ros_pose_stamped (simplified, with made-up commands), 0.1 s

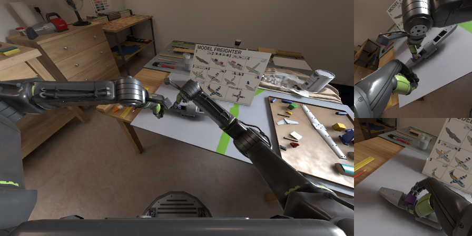R 609 -2 67, 8 35 -93, 95 -31 -4, 23, tips 17 28 124, 23 67 125, 7 65 126, -10 43 56, -22 42 51. L 453 79 141, 0 -1 -100, -95 32 0, 0, tips 15 -41 124, 24 -49 125, 6 -50 125, -10 -41 61, -21 -40 55. Base. Head 0 49. Camera 100 1 533, 65 0 -76, 0 -100 0
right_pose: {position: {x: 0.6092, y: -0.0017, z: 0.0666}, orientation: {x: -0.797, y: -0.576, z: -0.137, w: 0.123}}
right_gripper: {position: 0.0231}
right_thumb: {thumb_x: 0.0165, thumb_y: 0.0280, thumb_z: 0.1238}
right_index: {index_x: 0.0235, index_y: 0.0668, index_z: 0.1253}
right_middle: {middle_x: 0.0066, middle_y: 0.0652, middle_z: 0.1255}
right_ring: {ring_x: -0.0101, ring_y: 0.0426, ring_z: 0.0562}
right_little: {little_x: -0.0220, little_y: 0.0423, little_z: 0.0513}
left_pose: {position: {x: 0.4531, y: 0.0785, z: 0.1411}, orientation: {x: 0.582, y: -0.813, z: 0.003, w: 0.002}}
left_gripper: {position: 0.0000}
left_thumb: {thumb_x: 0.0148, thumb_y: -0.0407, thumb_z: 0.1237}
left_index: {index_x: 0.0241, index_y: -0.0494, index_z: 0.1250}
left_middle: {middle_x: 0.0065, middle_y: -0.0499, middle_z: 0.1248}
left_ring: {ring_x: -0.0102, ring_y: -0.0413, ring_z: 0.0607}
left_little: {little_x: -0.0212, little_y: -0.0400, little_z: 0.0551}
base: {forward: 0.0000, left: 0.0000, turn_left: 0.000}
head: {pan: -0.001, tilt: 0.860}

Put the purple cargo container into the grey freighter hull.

right_pose: {position: {x: 0.6082, y: -0.0030, z: 0.0634}, orientation: {x: -0.796, y: -0.576, z: -0.140, w: 0.120}}
right_gripper: {position: 0.0078}
right_thumb: {thumb_x: 0.0145, thumb_y: 0.0407, thumb_z: 0.1203}
right_index: {index_x: 0.0225, index_y: 0.0583, index_z: 0.1231}
right_middle: {middle_x: 0.0061, middle_y: 0.0574, middle_z: 0.1232}
right_ring: {ring_x: -0.0105, ring_y: 0.0420, ring_z: 0.0568}
right_little: {little_x: -0.0216, little_y: 0.0423, little_z: 0.0512}
left_pose: {position: {x: 0.4532, y: 0.0783, z: 0.1411}, orientation: {x: 0.582, y: -0.813, z: 0.003, w: 0.002}}
left_thumb: {thumb_x: 0.0150, thumb_y: -0.0443, thumb_z: 0.1225}
left_index: {index_x: 0.0227, index_y: -0.0472, index_z: 0.1244}
left_middle: {middle_x: 0.0063, middle_y: -0.0483, middle_z: 0.1241}
left_ring: {ring_x: -0.0104, ring_y: -0.0416, ring_z: 0.0607}
left_little: {little_x: -0.0210, little_y: -0.0395, little_z: 0.0551}
base: {forward: 0.0001, left: -0.0001, turn_left: 0.000}
